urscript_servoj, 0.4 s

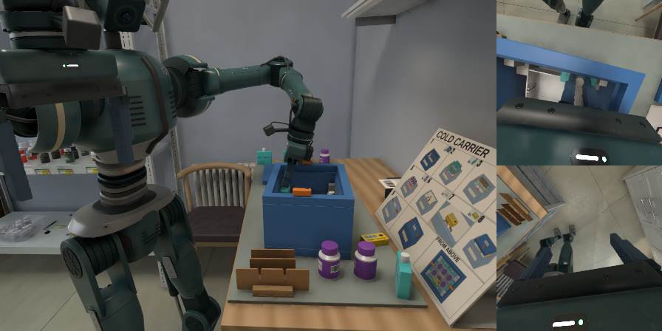R joints -26 113 47 117 -63 97 -138, 354 -325 350, 0 0 -100, 0 -100 0, 110. L joints 100 54 -114 111 -75 78 70, 367 226 139, -26 -9 -96, -32 95 0, 15. Torso joints 487. Base. Camera 676 -506 445, -48 82 -31, 87 49 -5
servoj([-0.4549, 1.9651, 0.8129, 2.0333, -1.1078, 1.6861, -2.4144]) # right
rq_move(0) # right
servoj([1.7468, 0.9454, -1.9958, 1.9436, -1.3003, 1.3597, 1.2300]) # left
rq_move(221) # left
set_torso([0.487])
set_base([0.000, 0.000, 0.0000])

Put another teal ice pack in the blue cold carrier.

servoj([1.7256, 0.9404, -2.0040, 1.9369, -1.3182, 1.3381, 1.2278]) # left
rq_move(255) # left
set_base([0.000, 0.000, 0.0002])
